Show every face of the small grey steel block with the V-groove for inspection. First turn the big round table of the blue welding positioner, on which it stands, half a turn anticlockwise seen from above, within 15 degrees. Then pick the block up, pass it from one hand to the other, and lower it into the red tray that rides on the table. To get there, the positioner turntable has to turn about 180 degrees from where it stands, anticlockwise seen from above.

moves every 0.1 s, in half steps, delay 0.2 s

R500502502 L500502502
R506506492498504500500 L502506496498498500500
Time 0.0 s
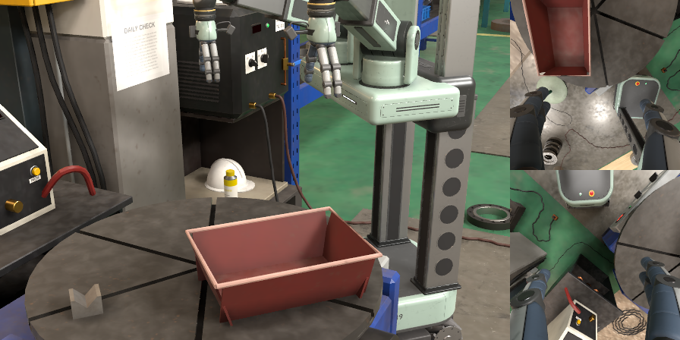C521 R465602711500600500528500404126t500425646i512574647m488574647e483551727 L536587605500600500472500596126t500575645i512426647m488426647e546538626

R517512477496508500500 L504512490498494498500
R534524453492516500500 L511520478496486496500
R553534430488522498500 L517530465494480496500
R567544411486530499500 L522538455490474494500
R576548399484534499500 L524544451488470494500
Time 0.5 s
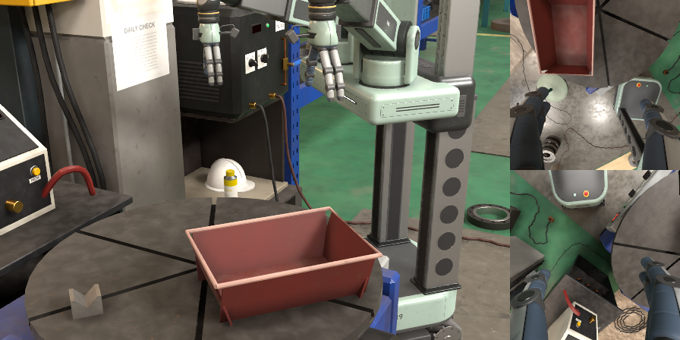C521 R470606704500600496521496402126t500425646i512574647m488574647e487554723 L538590602502600498465502594126t500575645i512426647m488426647e547541624

R580550393482536497500 L526548447488468494500
R582552393482536495500 L526548447488468496500
R582552393480536495500 L526548445486470497500
R582554393482536495500 L526546447486470497500
R582554393480536493500 L526548447486470497500
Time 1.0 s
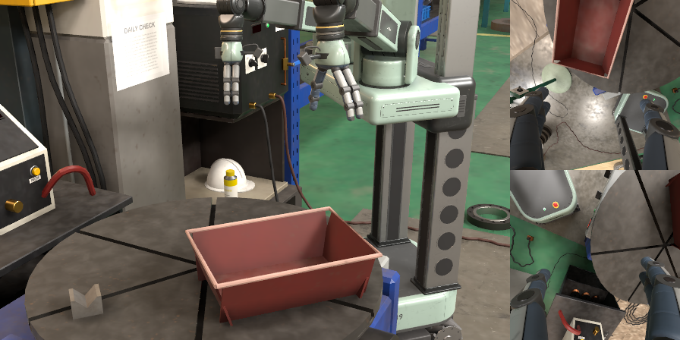C521 R487616680499599484494484401126t500425646i512574647m488574647e502563710 L544600590506599490445512583126t500575645i512426647m488426647e549549618

R582554393480534491500 L526548445484468497500
R580556393480534491500 L526550445484468497500
R580556395482534491500 L526548445484468499500
R580560395482536489500 L528550443484468499500
R580562395480534489500 L528550443482468499500
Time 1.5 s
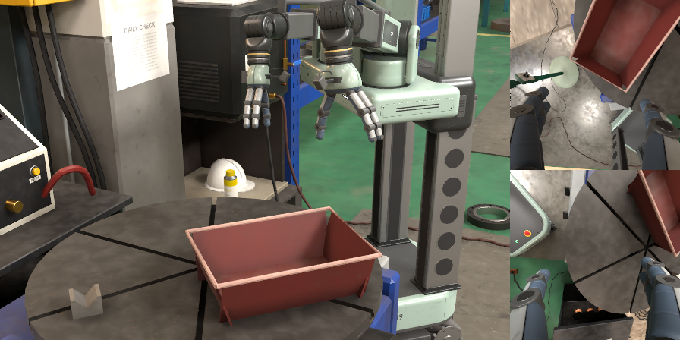C521 R505628656499596471467472410126t500425646i512574647m488574647e517574696 L550610577512598482427521565126t500575645i512426647m488426647e551559611

R578564397480534489500 L528552441482468499500
R578568399480532489500 L528552441482468499500
R574576403479532487500 L530554439480468501500
R572582405479530487500 L532556437478466501500
R565592414481528487500 L534560433476464501500
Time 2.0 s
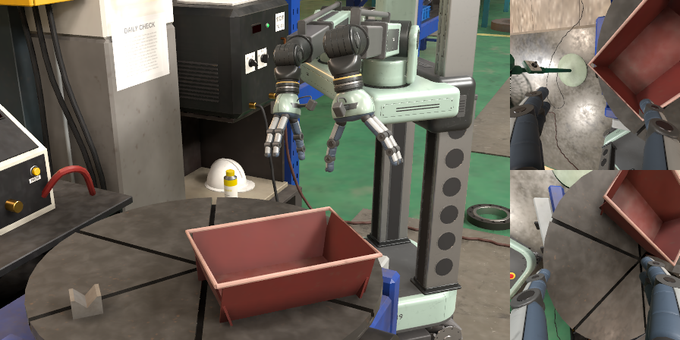C521 R523642633498591458443464426126t500425646i512574647m488574647e531589682 L557621564518595473414529542126t500575645i512426647m488426647e553569604

R557602426484524489500 L533560431476464501500
R542604446488516490500 L532556435476468501500
R525600467492510494500 L526550445478472501500
R511584486 L520538457482478501500
R502566498 L513528469488484502500
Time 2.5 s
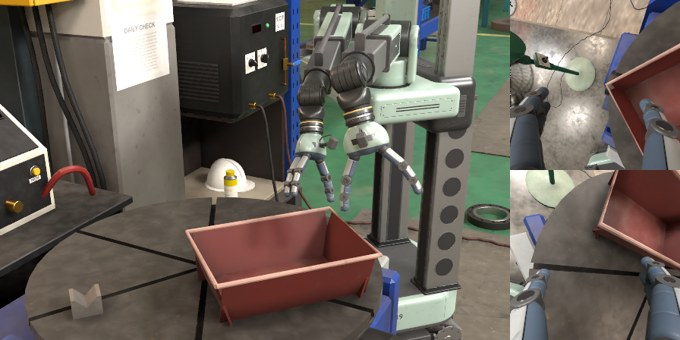C521 R534663617497586449429462441126t500425646i512574647m488574647e541609673 L564634549526589463407533514126t500575645i512426647m488426647e555582595

R500542502 L509518482
R498522504 L504510494496496500500
hold
R498502502
hold
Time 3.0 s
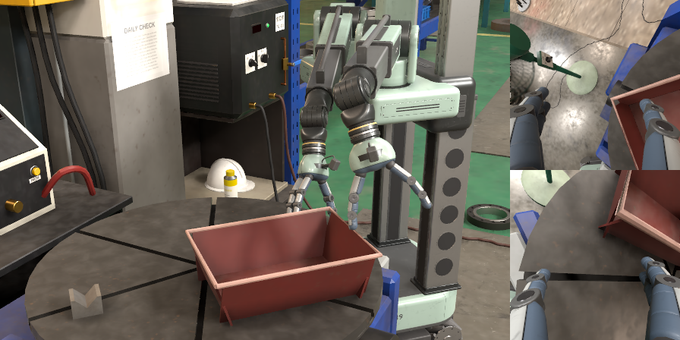C521 R535672617497586448428462441126t500425646i512574647m488574647e541617672 L566637544528587460406533505126t500575645i512426647m488426647e556586593

hold
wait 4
R500518500
R500534500
R500544500
R498540502
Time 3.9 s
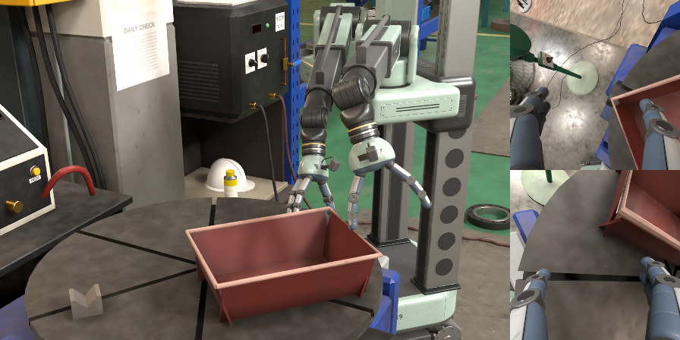C521 R535674617497586448428462441126t500425646i512574647m488574647e541619672 L566637544528587460406533505126t500575645i512426647m488426647e556586593

R496530506
R494526510
R492524512
R493522514 L498502500
R491518514
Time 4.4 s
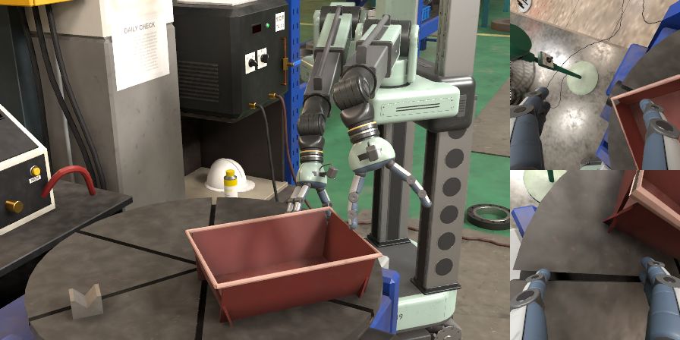C521 R534678618499586450428465441126t500425645i512574647m488574647e539621672 L566637545528587460406533505126t500575645i512426647m488426647e556586593

R489510520
R487512519
hold
Rt500497499 L498500502
R488512512
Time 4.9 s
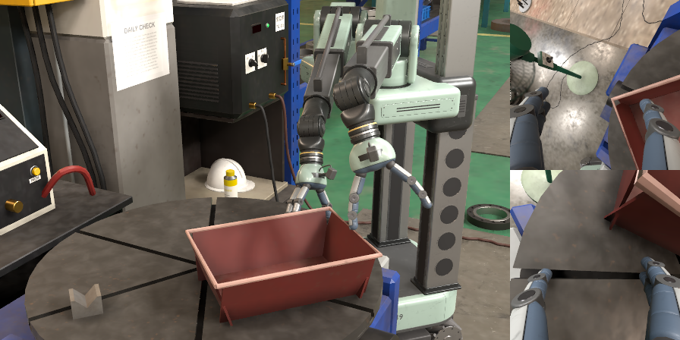C521 R534679619498585448426464443126t500427646i512574647m488574647e540622674 L566637544528587460406533505126t500575645i512426647m488426647e556586593

Rt500496499
Rt500496498
R487508517
R485508521502490508500
R479506529t500495498
R473506535502488510500
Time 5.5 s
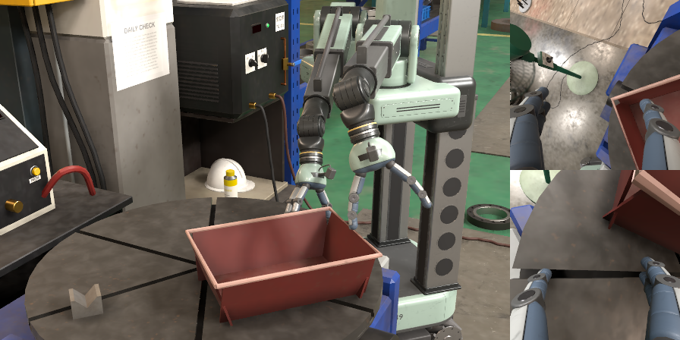C521 R534679619498585447425464444126t500427646i512574647m488574647e540622675 L566637544528587460406533505126t500575645i512426647m488426647e556586593

R466506545 L496500502
R458508552506486510500t500494497
R452508558506484512500t500493497
R446506562508482512500
R442506566509480514500t500494497
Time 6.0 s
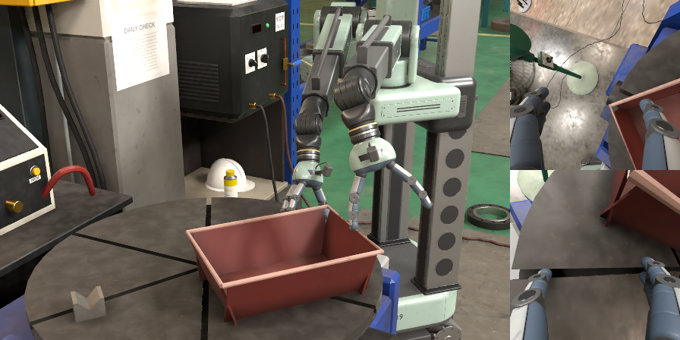C521 R530678624497584446425462445126t500426646i512574647m488574647e538622680 L566637544528587460406533505126t500575645i512426647m488426647e556586593

R439506568507480514500
R433506571507480514500
R425506573507480514500
R417504573507480514500
R409504575507480516500
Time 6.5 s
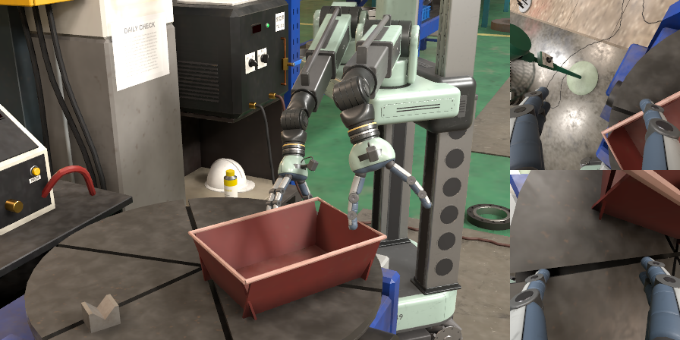C521 R520678635496585447430460441126t500424645i512574647m488574647e530622690 L566637544528587460406533505126t500575645i512426647m488426647e556586593

R399504576507480516500
R391502574509478518500
R384502568507478518500t500498499
R380502563507478518500t500499500
R378502557507478518500
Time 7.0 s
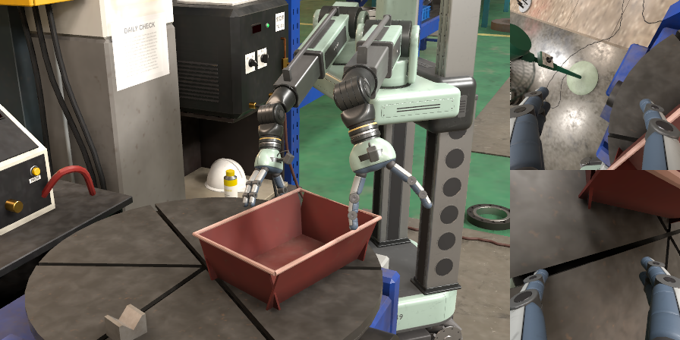C521 R502678647494585448436457436126t500422644i512574647m488574647e516621701 L566637544528587460406533505126t500575645i512426647m488426647e556586593

R378500549507480518500t500501501
R377500541505480518500
R381500532503482516500t500502501
R389502526503482516500t500503501
R399500520503484516500t500504501
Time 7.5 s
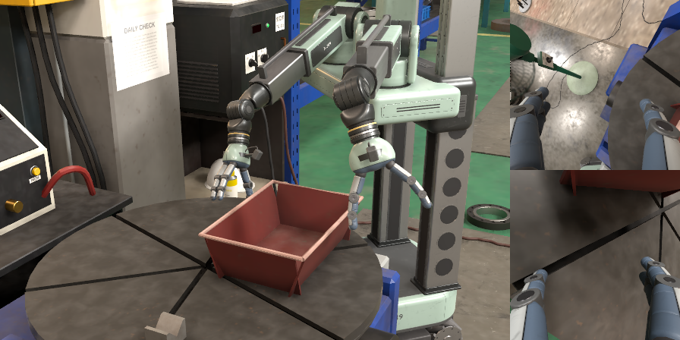C521 R480677655492586449444454431126t500421644i512574647m488574647e498620706 L566637544528587460406533505126t500575645i512426647m488426647e556586593

R408500513503486514500t500505502
R418498509502486512500t500505502
R430498507t500505502
R440496506500490510500t500506502
R452496506
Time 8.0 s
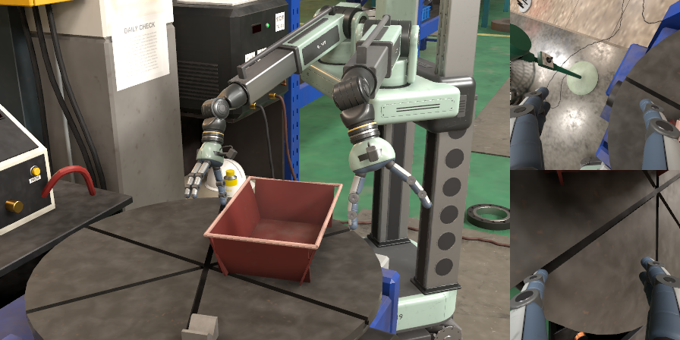C521 R463676657491586450451452427126t500422644i512574647m488574647e484620706 L566637544528587460406533505126t500575645i512426647m488426647e556586593

R464496505500492508500t500507503
R484494505
R504494504500494506500t500507503
R508484504 L498502502
R508474502t500506502
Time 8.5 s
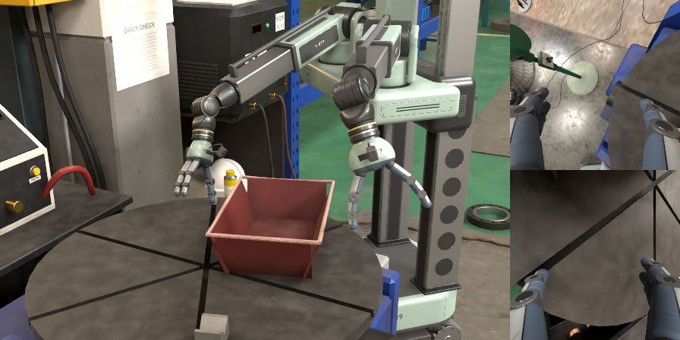C521 R459675657490586450454452426126t500424645i512574647m488574647e481619706 L566637544528587460406533505126t500575645i512426647m488426647e556586593

R504468502
R502468502t500497499
R500478502
R498490500t500495499
Rt500497499
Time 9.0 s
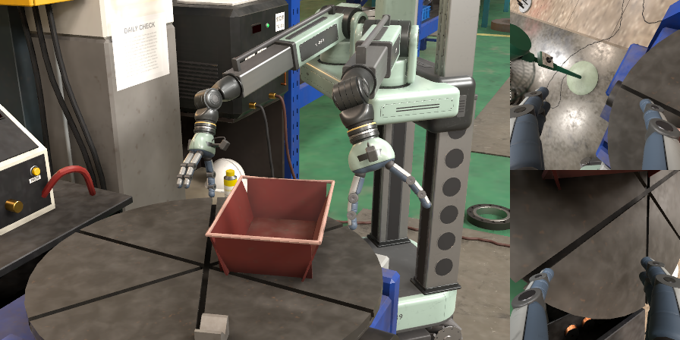C521 R460669658489586450456450425126t500427646i512574647m488574647e482614707 L566637544528587460406533505126t500575645i512426647m488426647e556586593

hold
R500502502
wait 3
R500504504
hold
hold
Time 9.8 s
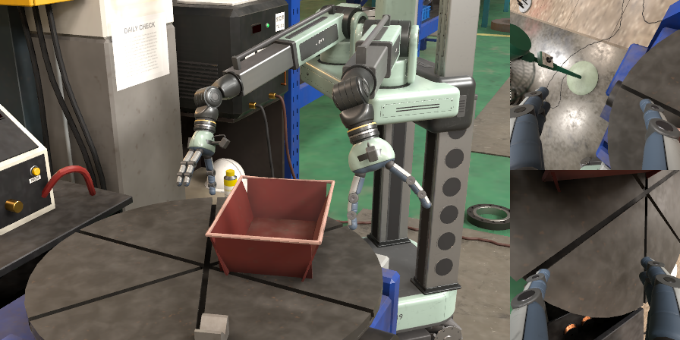C521 R460668657489586450456450425126t500425646i512574647m488574647e482613707 L566637544528587460406533505126t500575645i512426647m488426647e556586593

hold
R500490500t500506500i500494500m500494500 L500514496498496498500
R498474504t500512500i500488500m500488500 L498532490498494496500
R491452520502500490500t500512500 L497556484496490492500
R482436541503500480500t500510499i500490499m500490499 L495574480494488490500
R472426565507500466500t500507500i500490500m500490500 L495586480492488488500
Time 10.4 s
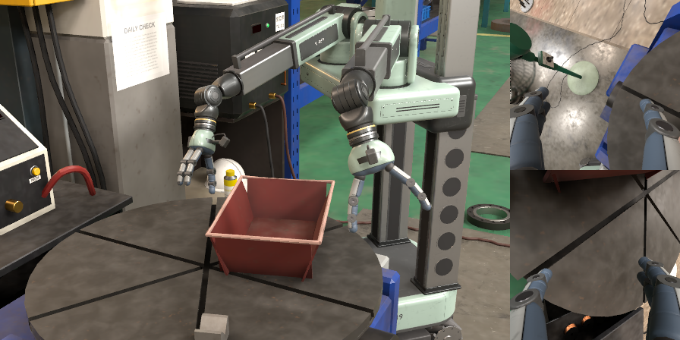C521 R460666658490586450456451425115t500433646i512565647m488565647e482610708 L566640543530586460406534502126t500575645i512426647m488426647e554591591

R465424581510502458500t500506500i500496500m500496500 L495592482494490490500
R463430589512502454500t500506500i500495500m500495500 L498592488494492492500
R463436587512504454500t500498500 L500588492496494494500
R469448577510504458500t500506501i500489500m500489500 L500580496
R472456565509504466500t500502500i500498500m500498500 L500570498
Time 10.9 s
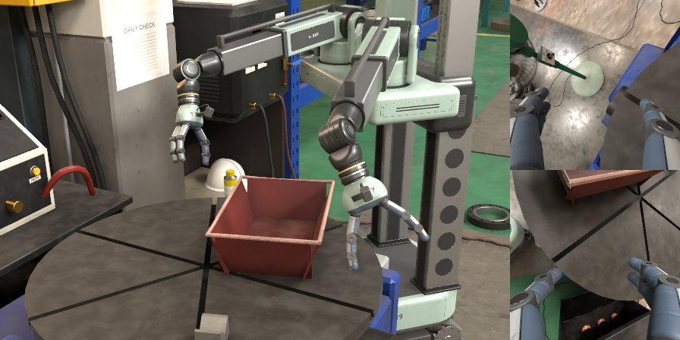C521 R454650673513588455444469423094t500444646i512555647m488555647e463595718 L566659539540582459409541493126t500575645i512426647m488426647e549609588

R480470551507502474500t500505500i500497500m500497500 L500558502
R485478537505502482500t500500499i500504500m500504500 L500544502
R491488522504500488500 L500538504
L500536502
Ri500501500m500501500 L500534502
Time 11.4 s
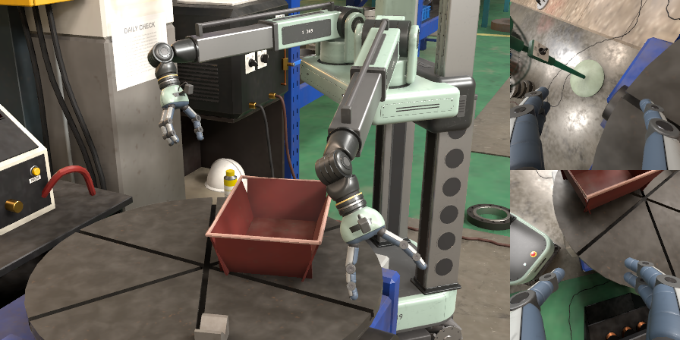C521 R449642685531586460437487423088t500446646i512551647m488551647e451591724 L566673539541581459409542492126t500575645i512426647m488426647e548620587

L500530502
L502526506
L506526512
L509524514
L511520514t500503499
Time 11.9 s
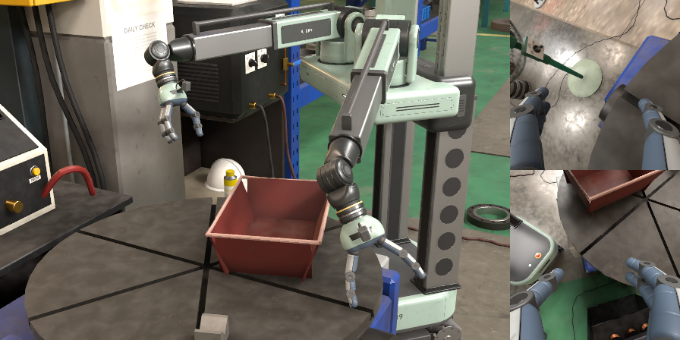C521 R449641686533586460437488423090t500446645i512553647m488553647e450591724 L566677540539582458408539492126t500573646i512426647m488426647e550623588

L511518514t500504499
L511514518t500503499
hold
L507516516
hold
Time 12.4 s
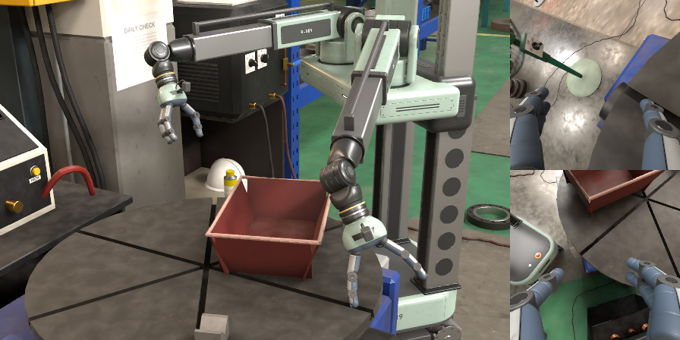C521 R449641686533586460437488423090t500446645i512553647m488553647e450591724 L567678541539582457408538490126t500576645i512426647m488426647e551624590

Lt500499500
hold
Lt500498501
L505516516508504494500
L509518522t500497501
L511518530510502494500t500497501
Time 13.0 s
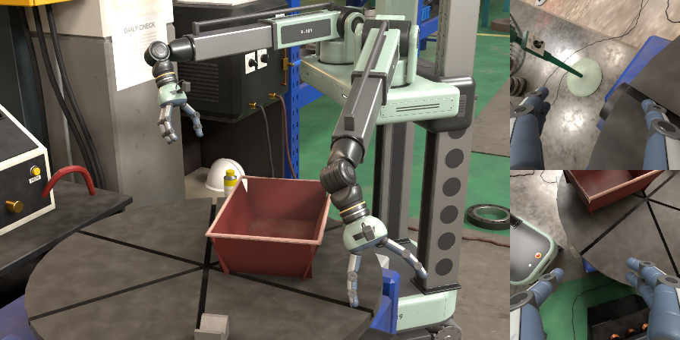C521 R449641686533586460437488423090t500446645i512553647m488553647e450591724 L567678542539581457408538488126t500577644i512426647m488426647e551624591

L515518537510502492500
L520518545514500491500t500496502
L524518559516502491500t500494503
L527516575518502491500t500492504
L527516585520504493500t500489505
